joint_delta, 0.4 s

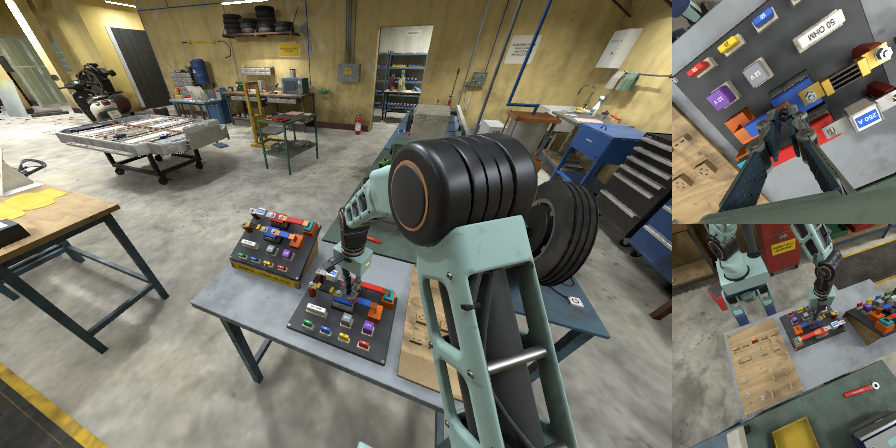R joints -38 34 -3 101 1 46 -129, 438 292 96, 1 -1 -100, 28 96 -1, 12. Torso joints 400. Base. Camera 1 168 691, 75 30 -59, 37 -93 0

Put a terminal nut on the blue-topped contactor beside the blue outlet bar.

R501508501501500491501488 B500500500
